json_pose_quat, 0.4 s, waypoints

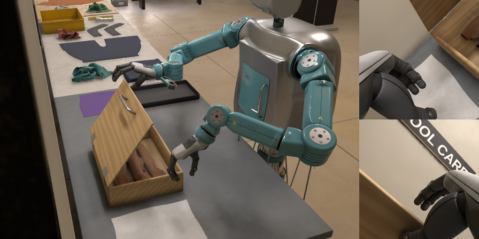R 613 -146 1148, 83 -1 -55, 55 -1 83, 52, tips 15 13 125, 21 79 125, 5 80 125. L 520 275 1002, 0 0 -100, -100 2 0, 36, tips 15 -22 124, 21 -72 125, 4 -72 126. Base. Camera 874 1184 1736, -31 -82 -48, -94 35 0
{"right": {"position": [0.613, -0.146, 1.148], "rotation": [0.336, 0.627, 0.619, 0.333], "gripper": 0.052, "thumb": [0.015, 0.013, 0.125], "index": [0.021, 0.079, 0.125], "middle": [0.005, 0.080, 0.125]}, "left": {"position": [0.520, 0.275, 1.002], "rotation": [0.002, 0.701, -0.714, 0.000], "gripper": 0.036, "thumb": [0.015, -0.022, 0.124], "index": [0.021, -0.072, 0.125], "middle": [0.004, -0.072, 0.126]}, "base": [0.000, 0.000, 0.000]}

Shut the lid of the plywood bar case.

{"right": {"position": [0.581, -0.145, 1.126], "rotation": [0.345, 0.622, 0.613, 0.344], "gripper": 0.049, "thumb": [0.015, 0.016, 0.124]}, "left": {"thumb": [0.015, -0.021, 0.124], "middle": [0.004, -0.072, 0.125]}}
